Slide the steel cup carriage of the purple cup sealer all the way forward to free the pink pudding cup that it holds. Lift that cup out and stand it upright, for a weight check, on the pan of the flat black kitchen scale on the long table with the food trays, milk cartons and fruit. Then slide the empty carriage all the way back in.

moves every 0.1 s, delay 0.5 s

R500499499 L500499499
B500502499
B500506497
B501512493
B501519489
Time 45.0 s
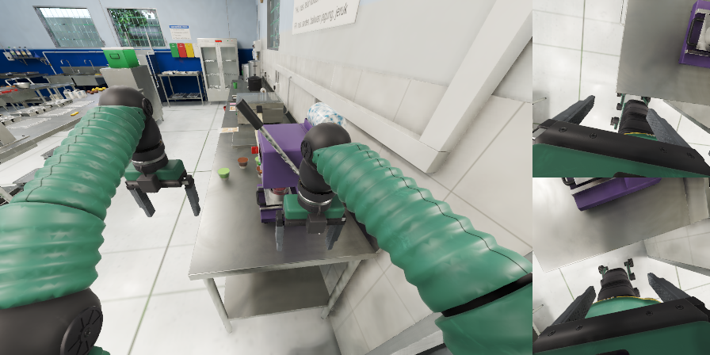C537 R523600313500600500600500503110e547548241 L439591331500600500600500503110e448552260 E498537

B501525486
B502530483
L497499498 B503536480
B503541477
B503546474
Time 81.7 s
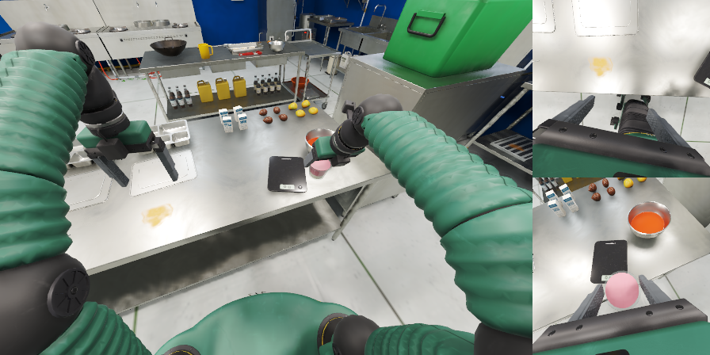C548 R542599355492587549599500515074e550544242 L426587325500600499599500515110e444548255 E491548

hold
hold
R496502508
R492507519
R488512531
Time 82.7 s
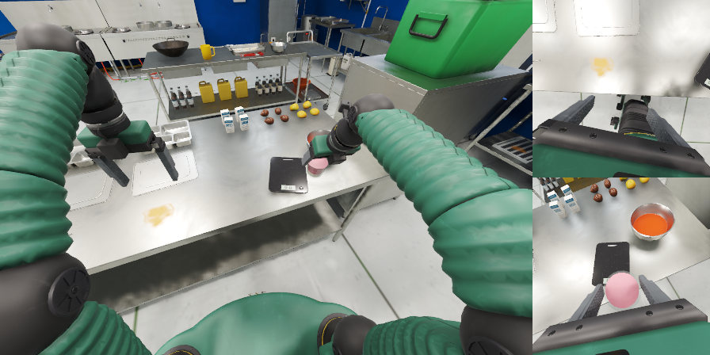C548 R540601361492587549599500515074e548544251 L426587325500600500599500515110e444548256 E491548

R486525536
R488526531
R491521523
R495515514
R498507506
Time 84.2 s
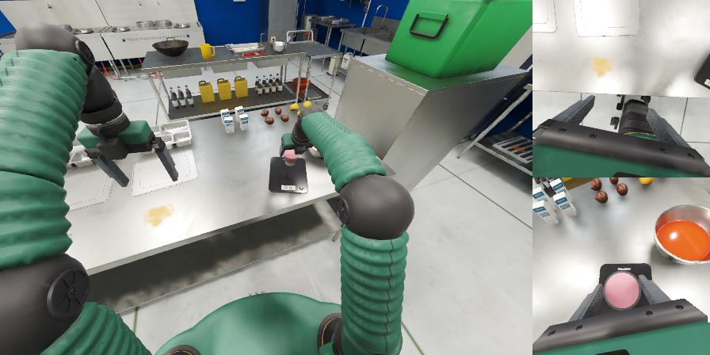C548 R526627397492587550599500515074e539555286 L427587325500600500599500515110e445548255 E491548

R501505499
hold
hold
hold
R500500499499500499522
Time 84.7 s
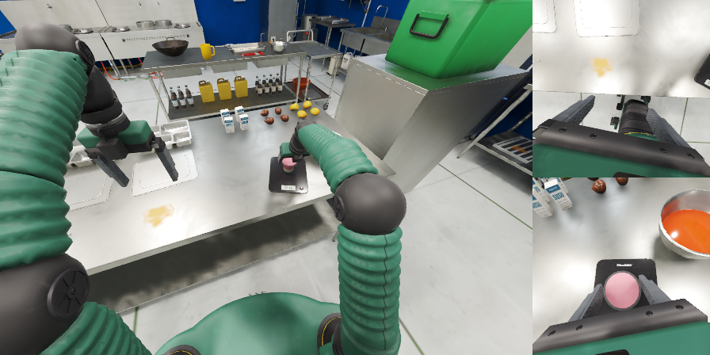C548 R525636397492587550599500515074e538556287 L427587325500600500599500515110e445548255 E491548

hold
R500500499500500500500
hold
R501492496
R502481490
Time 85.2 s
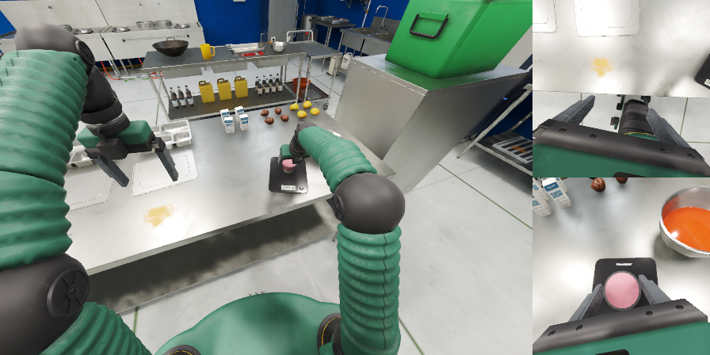C548 R525637397492586550599500515074e538557288 L427587325500600500599500515110e445548255 E491548

R503471482500499499500
R504464475500497498500
R505465474501492495500
R504473476502484490500
R504481479503478486500
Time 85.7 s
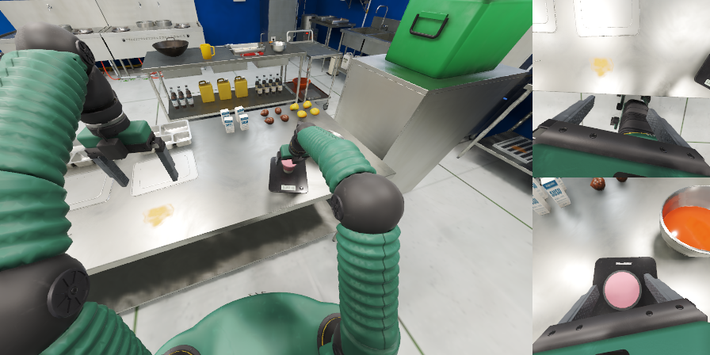C548 R526636396493587549599500515096e538555285 L427587325500600500599500515110e445548255 E491548

R505484480503476485500
R505485479503476485460
R505485478503477486460
R504485478504477486460
R504485479504477485460
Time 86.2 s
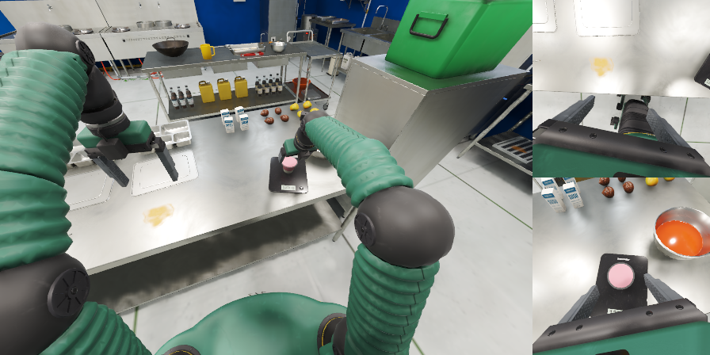C548 R528620384493586550594489532096e542548272 L427587325500600500599500515110e445548255 E491548

R505485479503476485500
R505485478503476485500
R505485478503477485500
R504485478503477485500
R504485479503477486500
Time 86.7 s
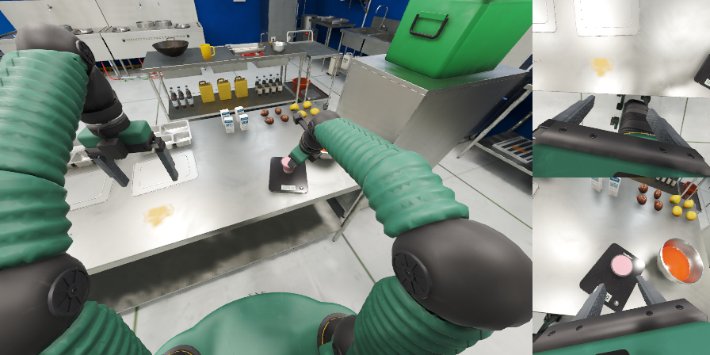C548 R530613373494584554565463566051e545545258 L427587325500600499599500515110e445548255 E491548

R504486480503477486500
R504488482502481488500
R503490486502486491500
R501494491501491494500
hold
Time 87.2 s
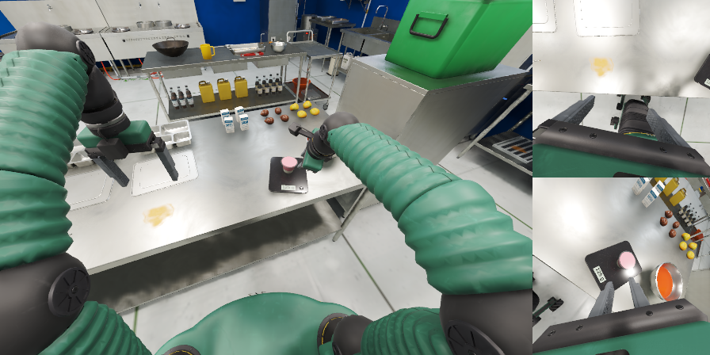C548 R532605362493582556519446582032e549543245 L427587325500600500599500515110e445548255 E491548

hold
hold
hold
R501498499 B500501502
B500505506
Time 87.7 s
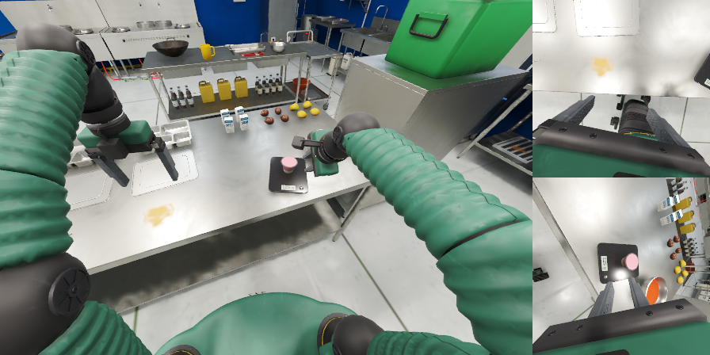C548 R533601356491582557487442581032e550544239 L426587325500600500599500515110e445548256 E491548

B500511513
B499516521
B498521528
B498527534
B498532540
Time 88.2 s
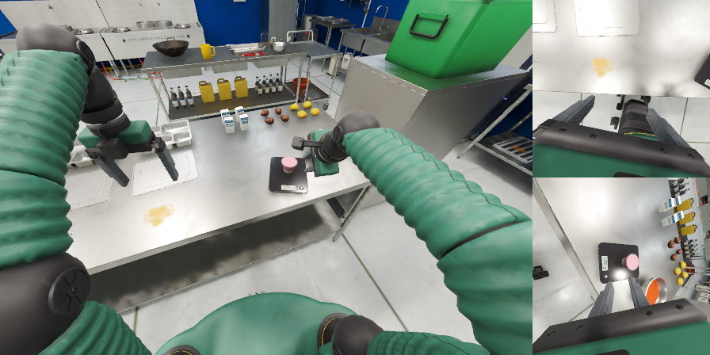C548 R533601356491582557487443581032e549544239 L426587325500600500599500515110e443548255 E491548

B497536546
B496540552
B496544557
B496547562
B495551567
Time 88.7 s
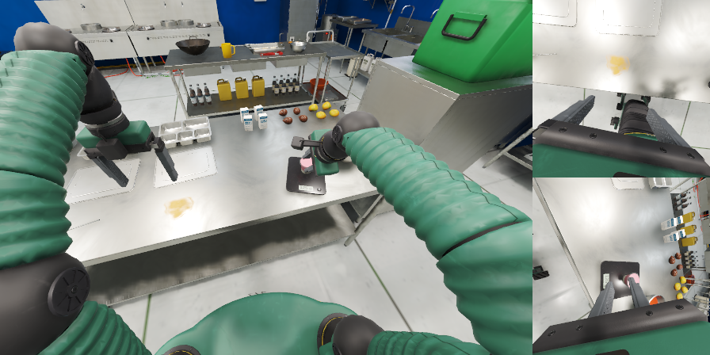C548 R533601355491582557487443581032e547544239 L426586325500600500599500515110e440548254 E491548

B494554571
B494557574
B494559576
B493560578
B493561580
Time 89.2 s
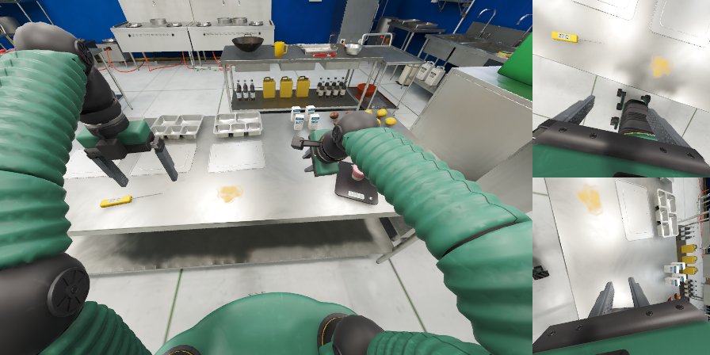C548 R533601355491582557487443581032e546544239 L426587325500600500599500515110e440548253 E491548

B493562582
B493563582
B493563581
B493562580
B493560579
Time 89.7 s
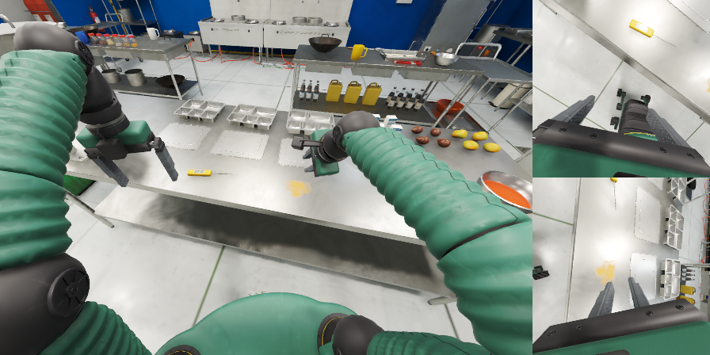C548 R533601355492582557487443581032e546544239 L426587325500600499599500515110e440548252 E491548

B493559577
B493557574
B494554571
B495551568
B495548563
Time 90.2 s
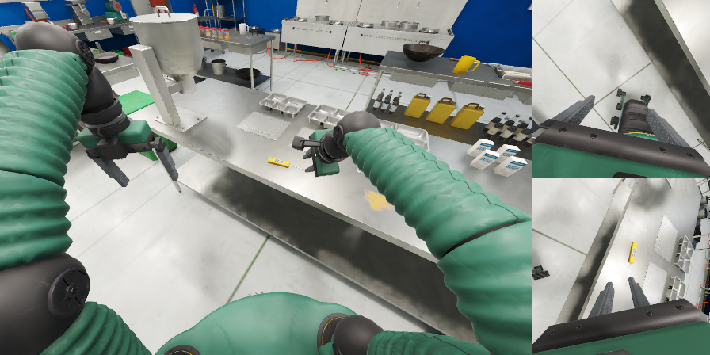C548 R534601355492582557487443581032e547544239 L427587325500600500599500515110e441548252 E491548

B496545558
B497541553
B497536547
B497531541
B498527535
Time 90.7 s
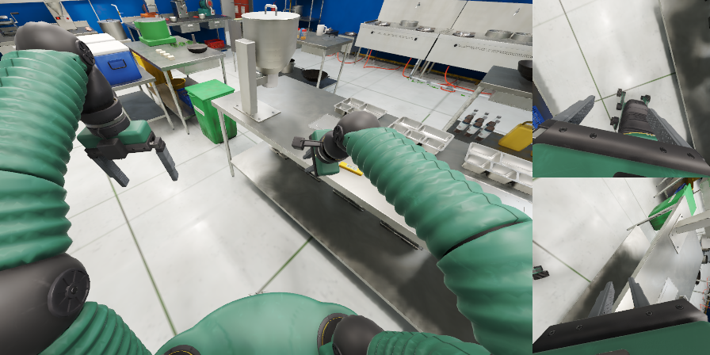C548 R534601355492582557487443581032e548544240 L427587325501600500599499515110e442548253 E491548

B499522528
B499517521
B499511515
B500506508
hold
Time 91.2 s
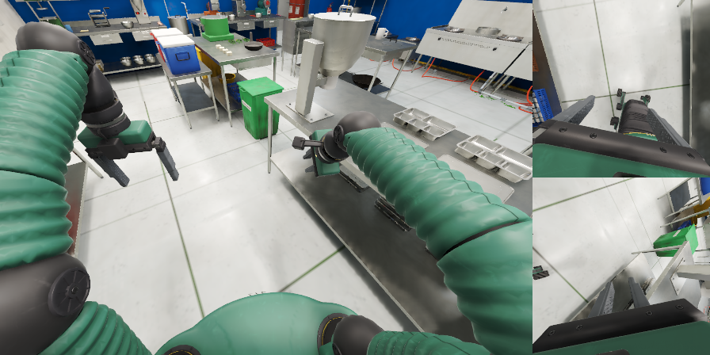C548 R534601356492582557487443581032e550544240 L427587325501600500599499515110e444548254 E491548

B503500501
B508499502
B513500503
B516501504
B520501505
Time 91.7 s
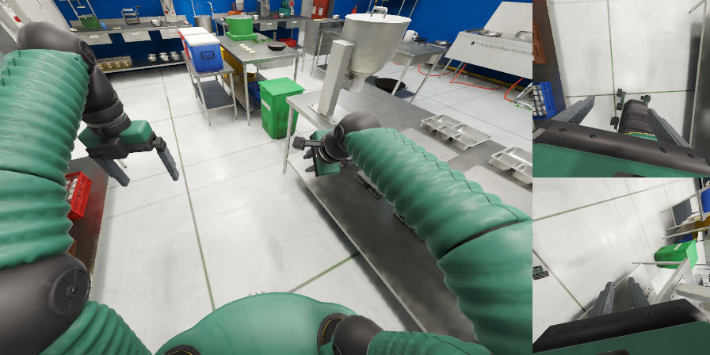C548 R534601356492582557487443581032e552544240 L427587325500600500599500515110e446548256 E491548

B524501506
B528501507
B532501508
B536501509
B539502510
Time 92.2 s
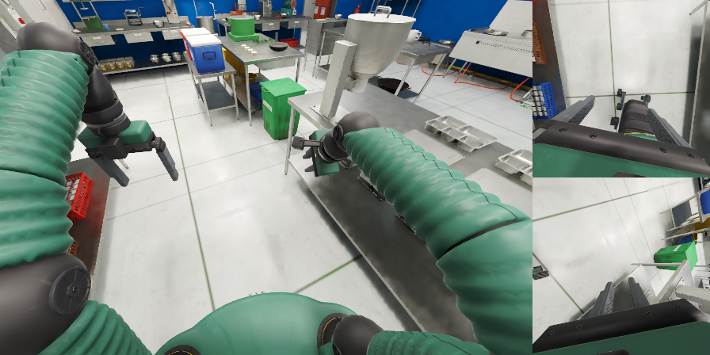C548 R534601356491582557487443581032e550544241 L426587325500600500599500515110e444548257 E491548

B542502511
B545502512
B549502513
B552503514
B555503515
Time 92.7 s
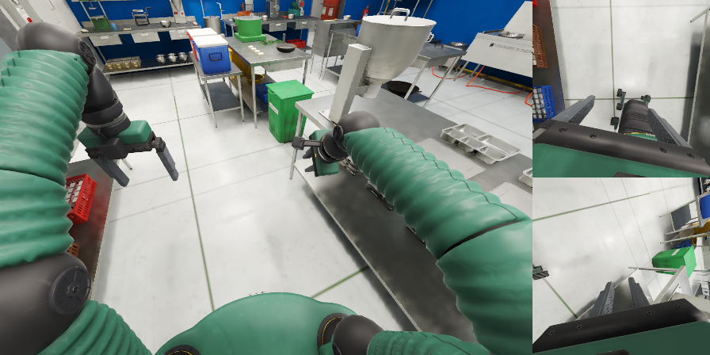C548 R534601356491582557487442581032e550544242 L426587325500600500599500515110e444548258 E491548

B557503515
B560503515
B562503516
B564503517
B566503518
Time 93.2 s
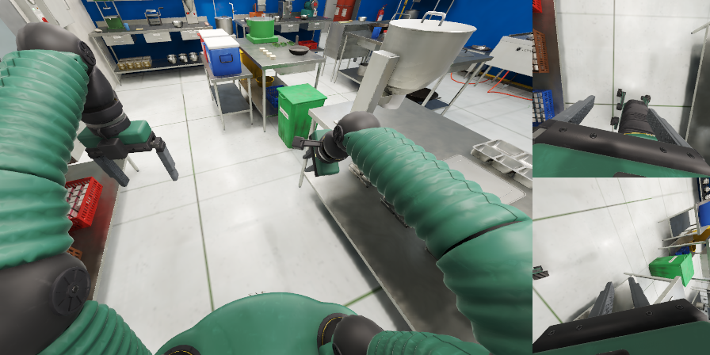C548 R533601356491582557487443581032e549544243 L426587325500600500599500515110e443548258 E491548

B568503518
B569504518
B570504518
B572504519
B573504519
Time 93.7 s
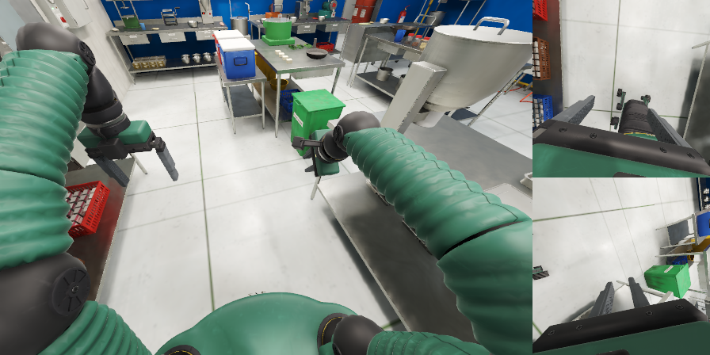C548 R534601356491582557487443581032e549544243 L426587325500600500599500515110e443548259 E491548

B573504519
B573503519
B573503519
B573504520
B573504520
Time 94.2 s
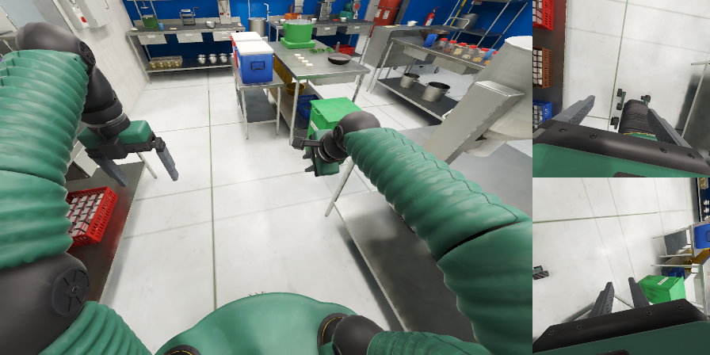C548 R534601356491582557487443581032e549544244 L426587325500600500599500515110e443548259 E491548

B572504519
B571504518
B571504518
B570503518
B568503518
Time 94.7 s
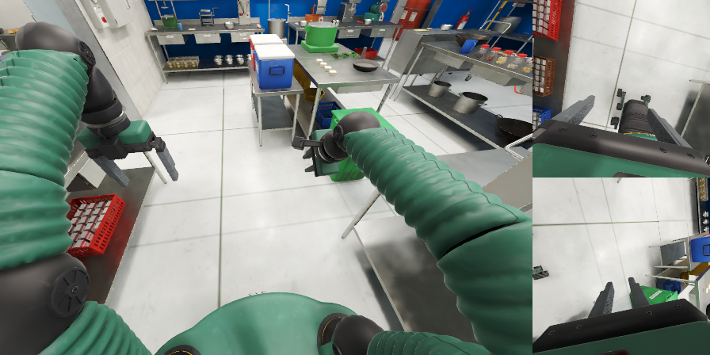C548 R533601356491582557487443581032e549544244 L426586325500600500599500515110e443548259 E491548

B565503518
B564504517
B562504516
B560503516
B557502515
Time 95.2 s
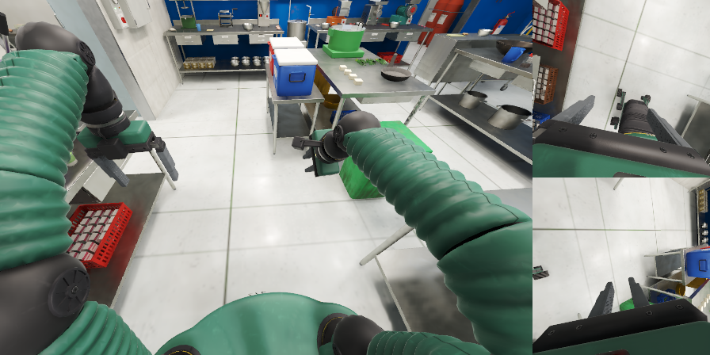C548 R534601355492582557487443581032e550544243 L426587325500600500599500515110e444548258 E491548

B555502514
B552503514
B549503513
B545502512
B542502511
